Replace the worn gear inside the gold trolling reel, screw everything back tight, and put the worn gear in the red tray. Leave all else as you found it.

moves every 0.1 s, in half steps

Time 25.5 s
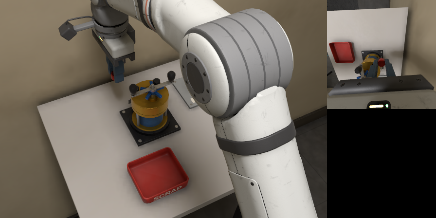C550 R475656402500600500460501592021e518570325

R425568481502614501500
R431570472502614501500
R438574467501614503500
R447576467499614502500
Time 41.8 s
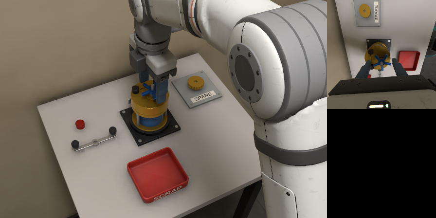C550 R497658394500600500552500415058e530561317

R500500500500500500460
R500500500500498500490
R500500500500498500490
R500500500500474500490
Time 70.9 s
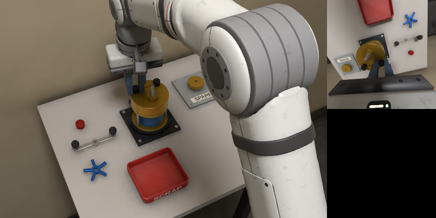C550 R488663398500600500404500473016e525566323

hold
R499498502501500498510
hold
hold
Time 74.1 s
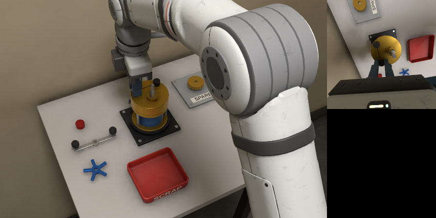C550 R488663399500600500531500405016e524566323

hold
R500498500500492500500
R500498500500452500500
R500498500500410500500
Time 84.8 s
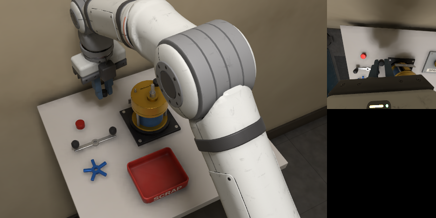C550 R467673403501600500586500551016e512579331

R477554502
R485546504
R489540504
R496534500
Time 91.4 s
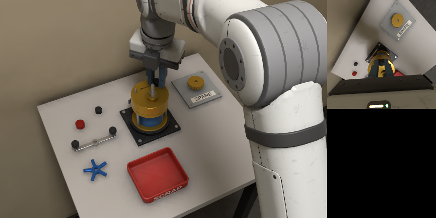C550 R500663405500600500597500475016e530567326

R501498503500386500500
R501498503500386500500
R501498503500386500500
R499498502500386500500
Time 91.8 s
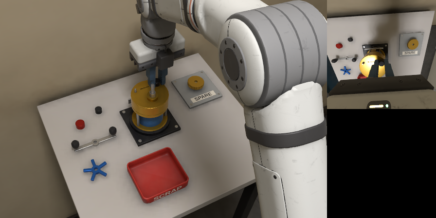C550 R500663405500600500588500547016e530567326

R499498502500386500500
R499498502500386500500
R499498502500386500500
R499498502500386500500
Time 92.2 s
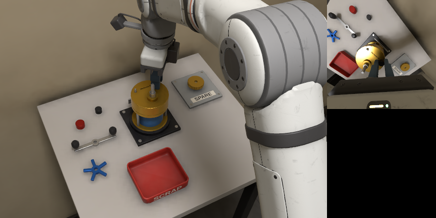C550 R500663405500600500523500597016e530567326

R500498500500386500500
R500498500500386500500
R500498500500386500500
R500498500500386500500
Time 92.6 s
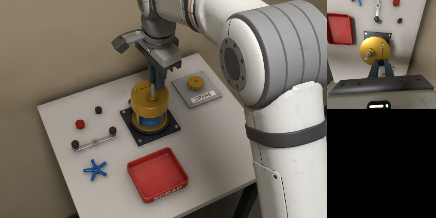C550 R500663405499600500443500582016e530567326

R500498500500386500500
R500498500500386500500
R500498500501386498500
R500498500501394498500
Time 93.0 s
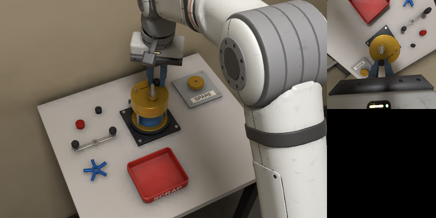C550 R500663405500600500400500501016e530567326

R500498500500432500500
R500498500500474500510
hold
hold
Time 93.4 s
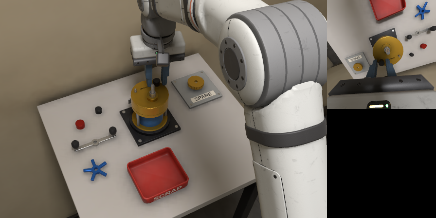C550 R499663405500600500402500481024e530567326

hold
R500500500500508500500
R501500498500548500500
R501500498500590500500
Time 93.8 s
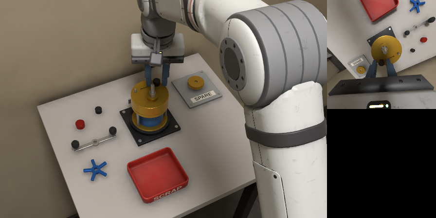C550 R500663405500600500400500505026e530567326

R500500500500610500500
R500500500500612500500
R500500500500612500500
R500500500500614500500
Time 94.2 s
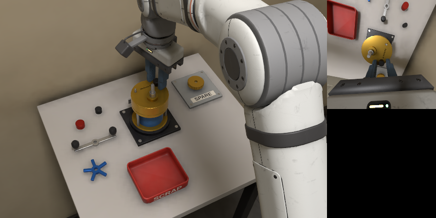C550 R500663405500600500436500577026e530567326

R500500500500614500500
R500500500500612500500
R500498500500612500500
R500500500500614500500
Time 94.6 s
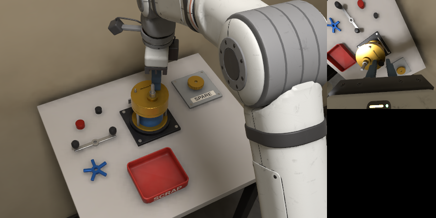C550 R500663405500600500515500599026e530567326

R500500500500614500500
R501500498500612500500
R501500498500612500500
R500500500500614500500
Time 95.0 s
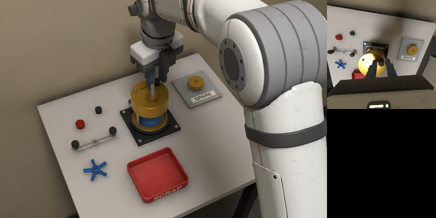C550 R500663405500600500578500563026e530567326

R500500500500614500500
R500500500500614500500
R500498500500612500500
R500500500502608501500
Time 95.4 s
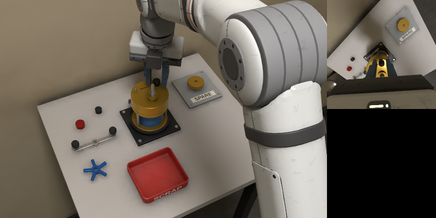C550 R499663405500600500599500484026e529567326

R500500500502592501500
R500498500500568500474
R500500500500538500500
hold
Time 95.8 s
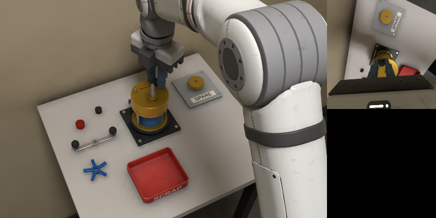C550 R500663405500600500577500436017e529567326

hold
R500498500
hold
R500498500500492500500
R500498500500450500500
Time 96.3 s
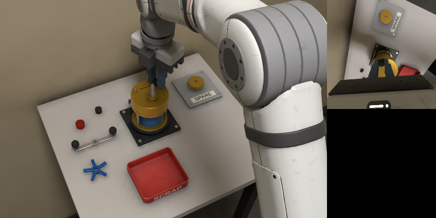C550 R500663405500600500579500438016e529567326

R500498500500406500500
R500498500500384500500
R500498500500380500500
R500498500498380499500
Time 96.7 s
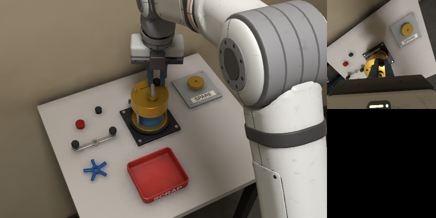C550 R500663405500600501599500512016e530567326

R500498500498380499500
R500498500500380500500
R500498500500380500500
R502498501500380500500
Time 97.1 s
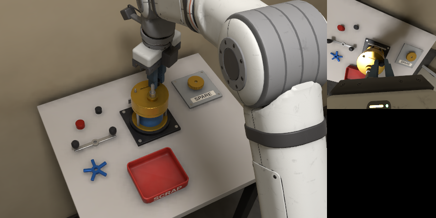C550 R499663405500600500562500578016e530567326

R502498501500380500500
R502498501500380500500
R502498501500380500500
R502498501500380500500
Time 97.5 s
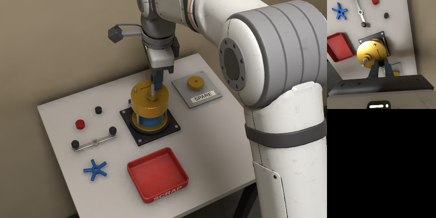C550 R499663405499600500467500595016e530567326

R502498501500380500500
R502498501501380498500
R502498501501380498500
R502498501501380498500
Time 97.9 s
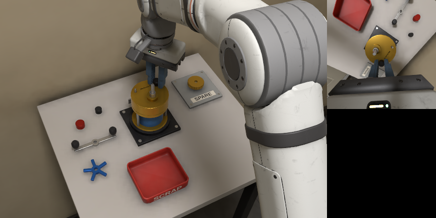C550 R499663405499600500410500544016e530567326

R501498503501388498500
R501498503501430498500
R501498503501474498500
hold
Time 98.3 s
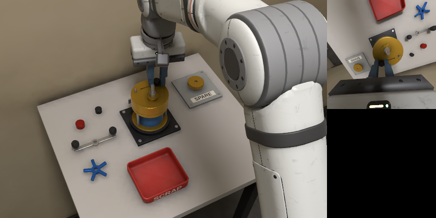C550 R500663405500600500402500481016e530567326

hold
R499498502500502500510
hold
hold
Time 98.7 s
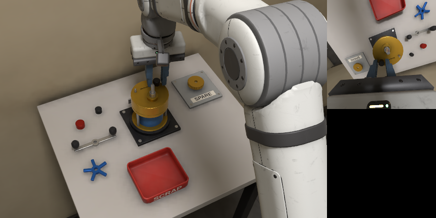C550 R499663405499600500402499481026e530567326

hold
R501500498501508498500
R501500498501548498500
R500500500500594500500
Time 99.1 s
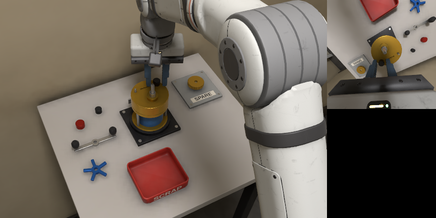C550 R499663405500600500400500496026e529567326

R500500500500616500500
R500500500500620500500
R500498500500620500500
R502498501500620500500
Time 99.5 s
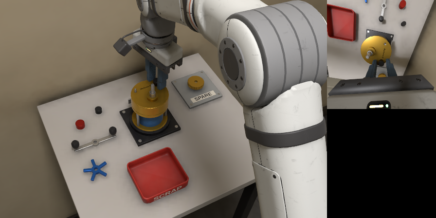C550 R500663405500600500441500581026e529567326

R500500500500620500500
R501500498500620500500
R501500498500620500500
R500498500502620501500
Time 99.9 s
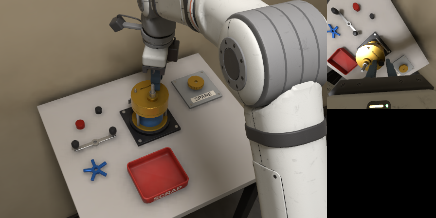C550 R500663405500600500526500596026e530567326

R500500500500620500500
R500500500500618500500
R500500500500618500500
R500498500500620500500
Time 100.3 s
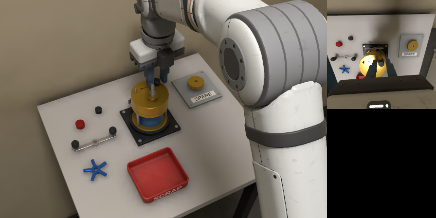C550 R500663405500600500591500541026e530567326

R500498500500620500500
R500500500500620500500
R501500498500620500500
R501500498500620500500
